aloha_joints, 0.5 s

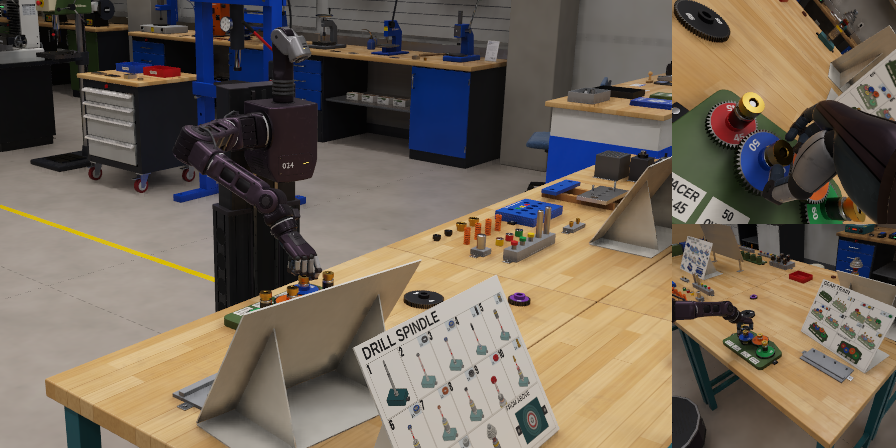R joints 101 54 -124 87 -98 31 -154, 584 -276 939, 0 -1 -100, 97 25 0, 20, tips 13 16 90, 14 61 91, 5 37 62, -8 33 55, -18 33 50. Torso joints 689. Base. Camera 2224 -1353 1671, -78 56 -29, 58 82 2
[1.766, 0.947, -2.169, 1.512, -1.719, 0.536, -2.688, 0.25, 0.013, 0.016, 0.090, 0.014, 0.061, 0.091, 0.005, 0.037, 0.062, -0.008, 0.033, 0.055, -0.018, 0.033, 0.050, 0.689, 0.000, 0.000, 0.000]

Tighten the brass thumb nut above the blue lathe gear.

[1.765, 0.948, -2.169, 1.512, -1.718, 0.536, -2.688, 0.00, 0.014, 0.026, 0.088, 0.015, 0.049, 0.089, 0.005, 0.037, 0.062, -0.008, 0.034, 0.055, -0.018, 0.033, 0.049, 0.689, 0.000, 0.000, 0.000]
